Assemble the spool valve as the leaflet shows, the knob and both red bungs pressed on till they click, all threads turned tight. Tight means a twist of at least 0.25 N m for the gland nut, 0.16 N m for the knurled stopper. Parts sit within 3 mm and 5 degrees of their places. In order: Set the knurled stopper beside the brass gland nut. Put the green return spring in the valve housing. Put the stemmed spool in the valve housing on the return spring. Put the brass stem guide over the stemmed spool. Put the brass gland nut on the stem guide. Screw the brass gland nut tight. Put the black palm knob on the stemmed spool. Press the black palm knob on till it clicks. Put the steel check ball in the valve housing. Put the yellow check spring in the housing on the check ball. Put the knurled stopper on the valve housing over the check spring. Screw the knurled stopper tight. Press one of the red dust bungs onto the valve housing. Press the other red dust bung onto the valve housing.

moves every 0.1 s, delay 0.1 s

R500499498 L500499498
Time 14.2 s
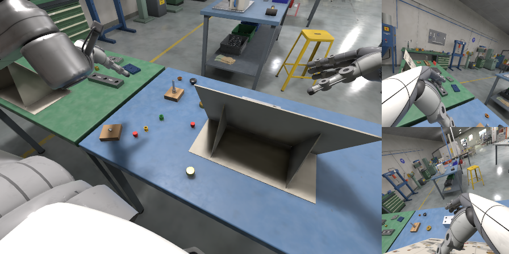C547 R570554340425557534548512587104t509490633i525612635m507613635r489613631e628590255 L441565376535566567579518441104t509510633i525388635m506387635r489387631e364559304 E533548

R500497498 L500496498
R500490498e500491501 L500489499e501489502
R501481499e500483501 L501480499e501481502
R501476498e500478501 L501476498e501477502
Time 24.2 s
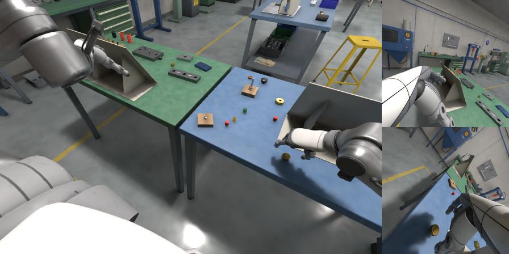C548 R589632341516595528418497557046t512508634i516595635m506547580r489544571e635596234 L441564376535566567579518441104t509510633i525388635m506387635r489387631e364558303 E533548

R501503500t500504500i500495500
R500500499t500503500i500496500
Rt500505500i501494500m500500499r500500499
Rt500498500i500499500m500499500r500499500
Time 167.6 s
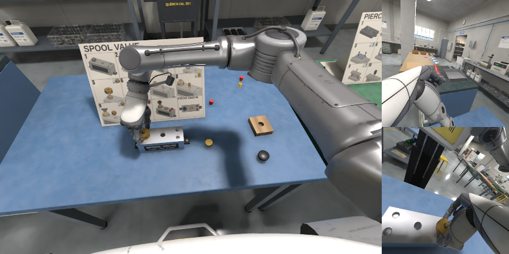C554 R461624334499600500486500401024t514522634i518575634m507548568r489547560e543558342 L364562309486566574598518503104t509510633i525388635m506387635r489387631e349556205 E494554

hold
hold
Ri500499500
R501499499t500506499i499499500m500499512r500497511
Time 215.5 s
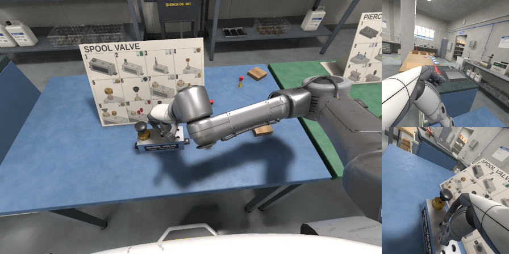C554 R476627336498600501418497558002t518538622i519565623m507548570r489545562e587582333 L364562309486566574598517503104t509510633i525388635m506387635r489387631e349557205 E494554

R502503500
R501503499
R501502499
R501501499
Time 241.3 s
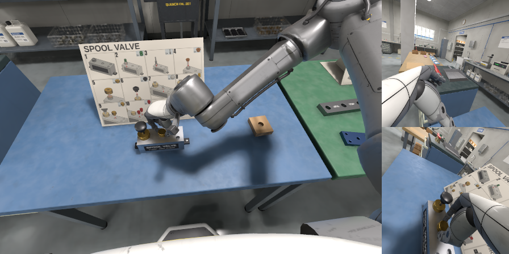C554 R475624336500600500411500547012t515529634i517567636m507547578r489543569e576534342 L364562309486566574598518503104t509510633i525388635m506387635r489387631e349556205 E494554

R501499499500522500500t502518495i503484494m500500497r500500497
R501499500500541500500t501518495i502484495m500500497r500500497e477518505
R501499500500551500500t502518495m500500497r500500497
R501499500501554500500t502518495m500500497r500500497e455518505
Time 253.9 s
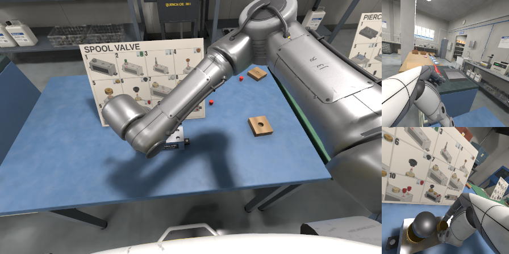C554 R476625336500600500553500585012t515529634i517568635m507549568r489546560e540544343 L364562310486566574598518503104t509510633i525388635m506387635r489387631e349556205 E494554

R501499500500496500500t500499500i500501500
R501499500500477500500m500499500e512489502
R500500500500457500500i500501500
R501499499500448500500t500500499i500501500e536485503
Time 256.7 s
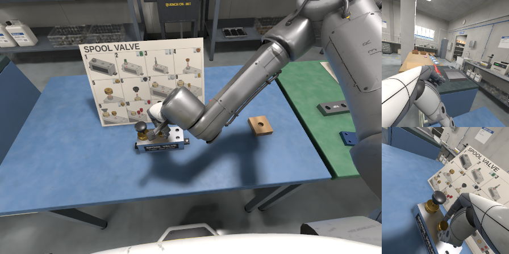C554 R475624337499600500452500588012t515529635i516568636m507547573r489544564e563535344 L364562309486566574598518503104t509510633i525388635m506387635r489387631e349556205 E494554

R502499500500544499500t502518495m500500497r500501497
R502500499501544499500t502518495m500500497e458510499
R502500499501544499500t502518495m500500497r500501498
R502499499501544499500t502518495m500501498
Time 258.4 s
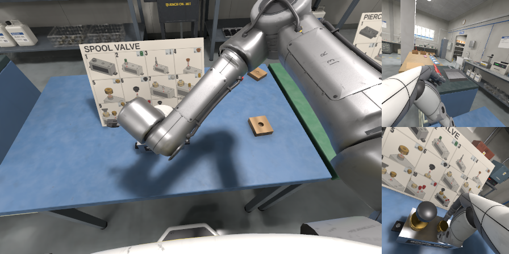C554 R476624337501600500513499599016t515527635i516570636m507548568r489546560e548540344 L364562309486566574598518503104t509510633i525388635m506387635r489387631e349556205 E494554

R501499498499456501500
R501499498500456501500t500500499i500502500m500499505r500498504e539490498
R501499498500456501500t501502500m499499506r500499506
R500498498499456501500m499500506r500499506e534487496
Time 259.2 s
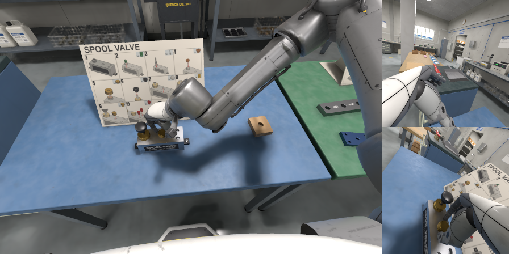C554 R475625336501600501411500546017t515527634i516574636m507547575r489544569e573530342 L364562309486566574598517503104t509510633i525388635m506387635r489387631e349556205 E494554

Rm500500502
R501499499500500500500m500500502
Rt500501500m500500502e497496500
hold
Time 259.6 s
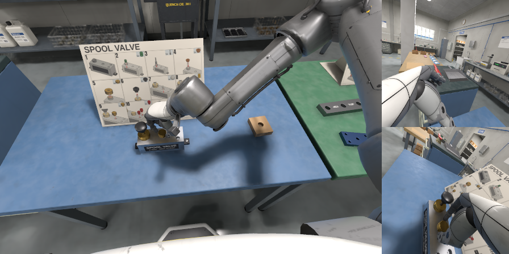C554 R475625336500600500411500545017t515527634i516574636m507547578r489544571e573530342 L364562309486566574598518503104t509510633i525388635m506387635r489387631e349556205 E494554

Rm500500502
Rt501503500i500495499r500500501
Rt501505500i500494500
R501499499500501500500t500499500i500494500
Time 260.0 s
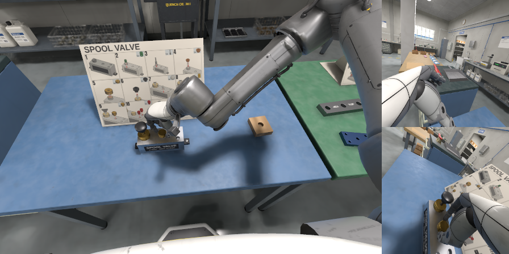C554 R475625336500600500411500545015t515528634i517572635m507547580r489544571e573530342 L364562309486566574598518503104t509510633i525388635m506387635r489387631e349556205 E494554

Rt500499500i500495500
Rt501506498i501495498r500500499
Rt501513497i501490496m500500497r500500497
R501500499500501500500t501516497i502488496
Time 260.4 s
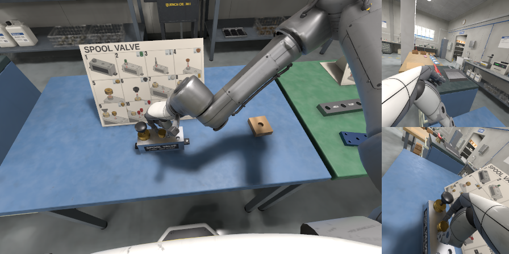C554 R475625336500600500411500546013t515528634i517569635m507547580r489544571e573530342 L364562309486566574598517503104t509510633i525388635m506387635r489387631e349556205 E494554

R501499499t501509498i501493498m500500496r500500497
R501499499500512500500t500507499i501494499m500500497r500500497
R501499500500533500500t500507499m500500497r500500497e485514504
R501500500500548500500t501508498m500500497r500500497e471516506
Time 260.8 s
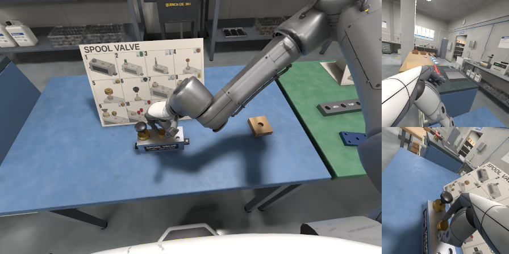C554 R475625336500600499419501559013t515529634i517569635m507548576r489544567e570533343 L364562309486566574598518503104t509510633i525388635m506387635r489387631e348556205 E494554

R502500500501553500500t501510498i501492498m500500497r500501497
R502500500501554499500t501511497i501490497m500500497r500501497e452514503
R502500500501555499500t501513497i501489497m500500497r500501497
R502500499501555499500t501515496i501488496m500500497r500501497e452515498
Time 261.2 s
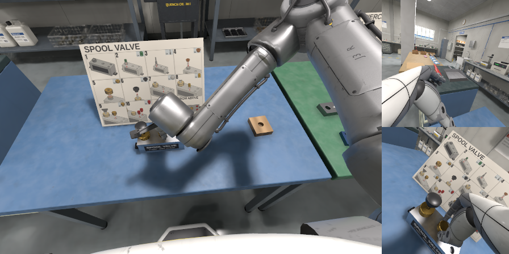C554 R476625337499600499486501599013t515529634i517568635m507548572r489545563e553540344 L364562310486566574598518503104t509510633i525388635m506387635r489387631e349556205 E494554

R503500499501555499500t502517496i502487496m500500497
R502499498501542498500t501517496m500501497r500501499
R502499498500520498500t501517496
Rt501516496
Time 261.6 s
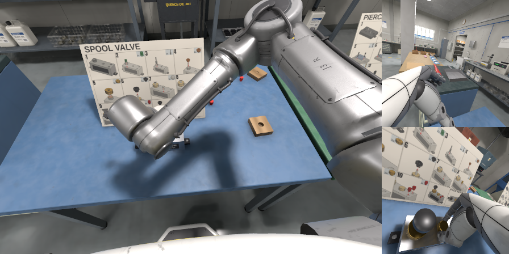C554 R476625336499600500551501586012t515530634i517568635m507548568r489546561e542546343 L364562310486566574598517503104t509510633i525388635m506387635r489387631e349556205 E494554

Rt501516496
Rt501516496
Rt501508498i501493498
Rt500499500i500499500
R501499499500488500500i500501500
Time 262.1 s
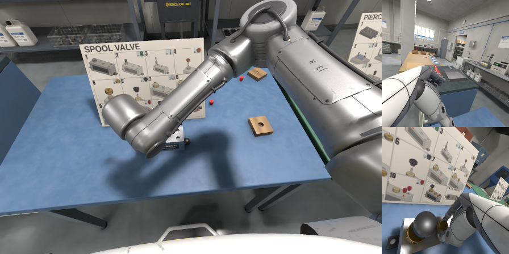C554 R476625336500600500553500585013t515529634i517568635m507549568r489546561e541546343 L364562309486566574598518503104t509510633i525388635m506387635r489387631e349556205 E494554

R501500500500466500500e519486503
R501500500500451500500t500499500i500501500
R501499499500446501500e541481503
R500498498500445501500t500499500i500502500
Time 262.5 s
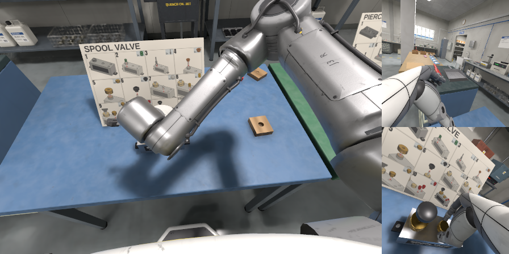C554 R476625337501600500502500600016t515527634i517570635m507549567r489546561e553538344 L364562309486566574598518503104t509510633i525388635m506387635r489387631e349556205 E494554

R500499498500445501500t500499500e549487499
R500499498499445502500
R501499498499445502500t500501500i499502500m500499505r500498504e540484494
R502498498500457502500m500499506r500498506
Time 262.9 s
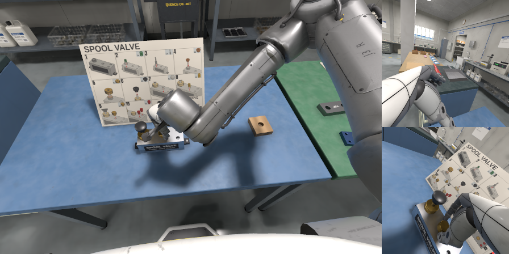C554 R475625336501600500427501569018t514526634i517572635m507549568r489546561e570532343 L364562309486566574598517503104t509510633i525388635m506387635r489387631e349556205 E494554

R502498499500479502500m500500506r500498507
R501499500499494501500m499501504r500499505
R501499499m499500502
Rm500500502
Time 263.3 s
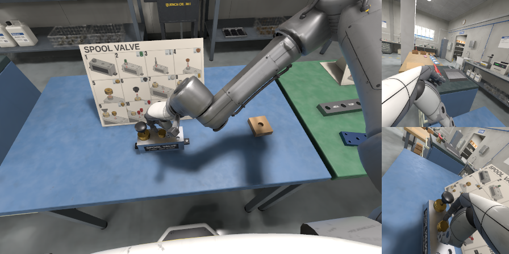C554 R475625336500600500411500545018t515527635i516574635m507548575r489543569e573530342 L364562309486566574598517503104t509510633i525388635m506387635r489387631e349556205 E494554

Rt500502500i500496500m500499505r500500503
Ri500495500m500499505
R501499499500501500500i500495500r500500502
Ri500494500
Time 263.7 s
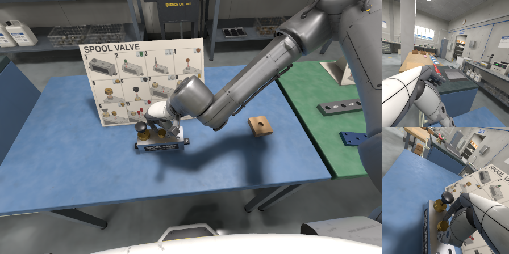C554 R475625336500600500411500545015t515527635i516571636m507547579r489543571e573530342 L364562309486566574598518503104t509510633i525388635m506387635r489387631e349556205 E494554

R501499499500501500500t500505499i500497499
Rt501511497i501491497m500500498r500500498
Rt501517495i502486495m500500496r500500497
Rt502518495i503485495r500500497
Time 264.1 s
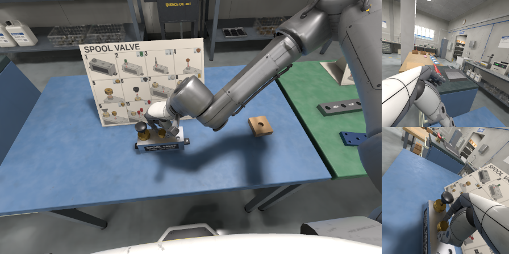C554 R475625336500600500411500546012t515529634i516568635m507547579r489543571e573530342 L364562309486566574598517503104t509510633i525388635m506387635r489387631e349556205 E494554

R501499499500513500500t501517496m500500497r500500497
R501499500500533500500t501516496i502485495m500500497r500500497e485515504
R501499500500547500500t501516496m500500497r500500497e470518505
R501499500501553500500t501516495m500500497r500500497e458516505
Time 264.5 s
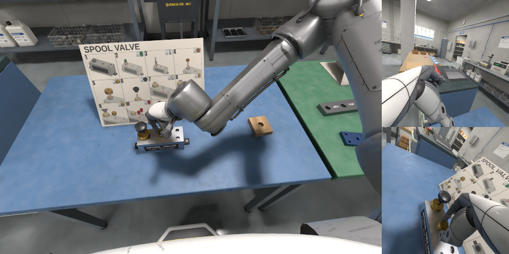C554 R475625336500600499431501572012t515530634i517568635m507547575r489543567e567535343 L364562309486566574598518503104t509510633i525388635m506387635r489387631e348556205 E494554

R502499500501555499500t501517495m500500497r500501497e451514503
R502499500501555499500t501517496m500500497r500501497e449514500
R502499499501555499500t501517496m500500497r500501497
R503499499501554499500t501517496m500500497e457516496 Le500500501
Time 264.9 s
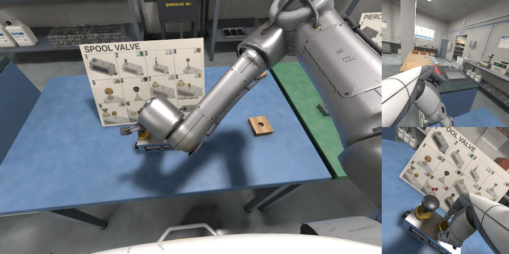C554 R476625337499600499507501600012t515529634i516568635m507547571r489544563e549542344 L364562310486566574598518503104t509510633i525388635m506387635r489387631e349556205 E494554

R502499498501542498500t501517496m500501498r500501498e465504496
R502499498501520498500t501517496m500501498
R502499499500505499500t501517495m500501499r500502499
Rt501517495
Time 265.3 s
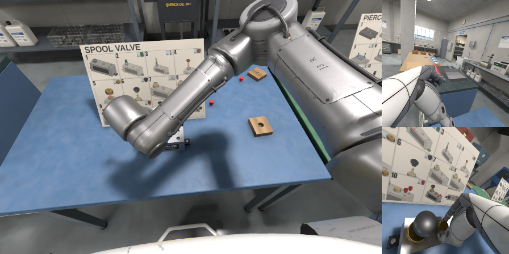C554 R476625336500600500552500585012t515530634i516568635m507548568r489545561e541544343 L364563309486566574598517503104t509510633i525388635m506387635r489387631e349556205 E494554

Rt501517495
Rt500509498i501493498
Rt500500501i500500501r500499500
R502499499501487500500t500499500i500501500
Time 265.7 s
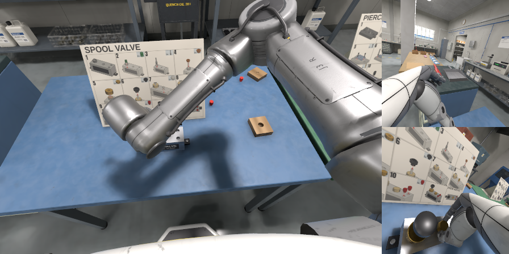C554 R476625336500600500552500585014t515529635i516569635m507548568r489547560e541544343 L364563309486566574598517503104t509510633i525388635m506387635r489387631e349556205 E494554

R501499499500466500500
R500499499500451500500t500500499i500501499e530484503
R500499499500446501500t500499500e538481502
R500499498500445501500t500498500i500502500
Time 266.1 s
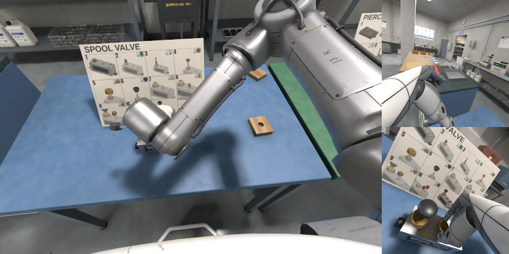C554 R476625336501600500491500600016t515527634i516570635m507548568r489546560e552537344 L364562309486566574598518503104t509510633i525388635m506387635r489387631e349556205 E494554

R500498498500445501500e549487499
R501499498499445501500
R501499498499445501500t500501500i500501500m500499505r500498505e542485495
R501498498499457502500i500502500m500499506r500499506
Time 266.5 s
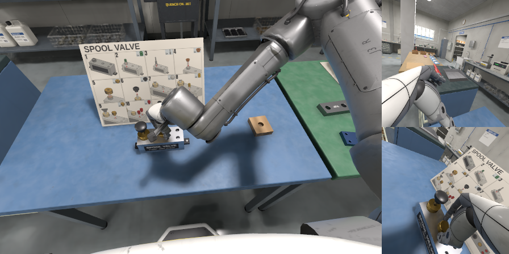C554 R475625336502600501421501561018t514526634i516572635m507548569r489545561e569531343 L364562309486566574598518503104t509510633i525388635m506387635r489387631e348556205 E494554

R502498499499479502500t500502500m500500506r500499506
Rm500500503r500499506
Rm500500502r500499505
Rm500500502
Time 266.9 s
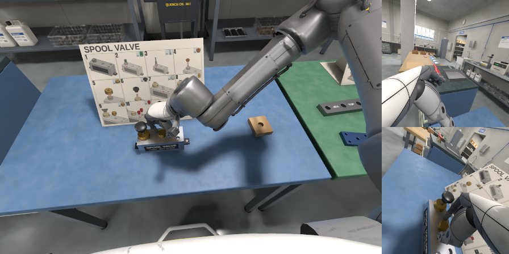C554 R475625336500600500411500545017t515527634i516574635m507547574r489543569e573530342 L364562309486566574598517503104t509510633i525388635m506387635r489387631e349556205 E494554

Rt501505500i500498500m499500506r500500502
Rt501506500i500496500
Rt500501499
R500499499500501500500t500500499i500496500m500500501
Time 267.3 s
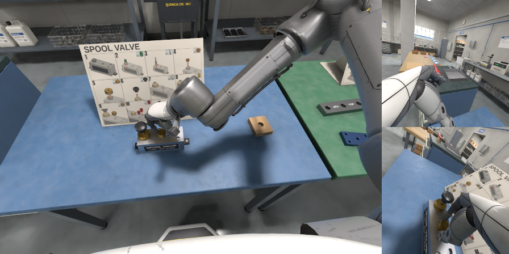C554 R475625336500600500411500545014t515529635i517571635m506547580r489543571e573530342 L364562309486566574598518503104t509510633i525388635m506387635r489387631e348556205 E494554

Ri500496500
Ri500495500
Rt500503500i500498500
R501499499500501500500t501509498i501493498m500500498r500500498
R502499499500510500500t502515497i502488496m500500496r500500497e496503501
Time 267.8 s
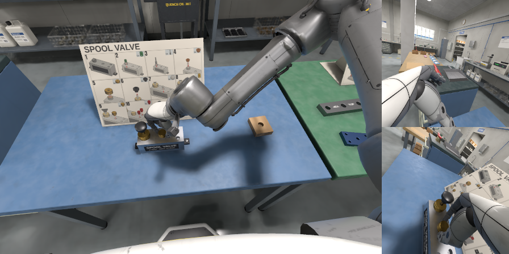C554 R475625336500600500411500546014t515528634i517569636m507547580r489543571e573530342 L364562309486566574598518503104t509510633i525388635m506387635r489387631e349556205 E494554

R501499499500526500500t501517496i502486495r500500497
R501499500500538500500t501517496i502484495m500500497r500500497e479512505
R502499500501543500500t502517495i502485495m500500497r500500497
R502499499501544500500t501517495m500500497r500500497e462512503
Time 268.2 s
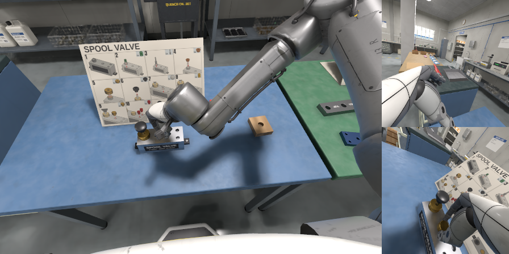C554 R475625336500600499439501579012t515529634i517568635m507547576r489543567e565535343 L364562309486566574598518503104t509510633i525388635m506387635r489387631e349556205 E494554

R502499499501544499500t501517495m500500497r500500497
R502499500501544499500t501516496m500500497r500501497e458509500
R502499499501544499500t502516496m500500497r500501497
R502499499501544499500t502516496m500500497r500501497e465514498
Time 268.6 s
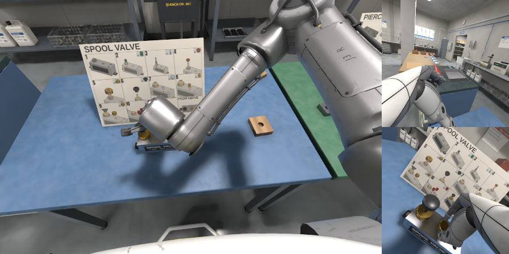C554 R476625336499600500501500600012t515529634i517568635m507547572r489544564e549540344 L364562309486566574598518503104t509510633i525388635m506387635r489387631e349556205 E494554

R503499499500544499500t502517495m500500497r500501498
R502499498500535499500t502517495m500501497
R502499498500517498500t502517495r500502499
Rt502516495m500501499
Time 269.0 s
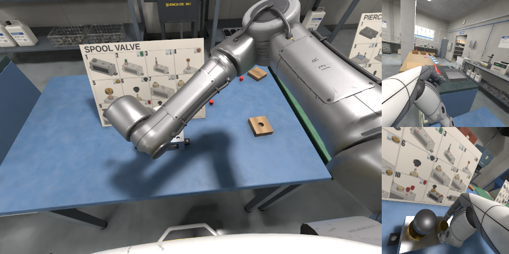C554 R476625336499600500554501584012t515530634i517568635m507548568r489545561e541546343 L364562309486566574598517503104t509510633i525388635m506387635r489387631e349556205 E494554

R502499499t502516496
Rt502516496
R501499499t502516496
R500499500t502517496
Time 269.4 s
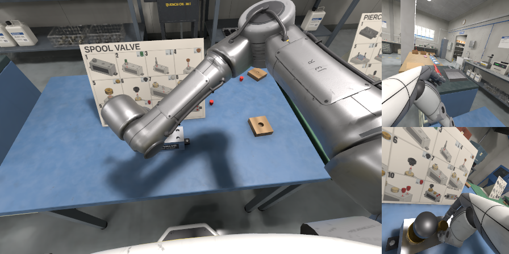C554 R476625336500600500555500584012t515530634i517568635m507548568r489547560e540546343 L364562309486566574598518503104t509510633i525388635m506387635r489387631e349556205 E494554

R500499500t502516496
Rt501514496i501487496
Rt501514496
Rt502515496
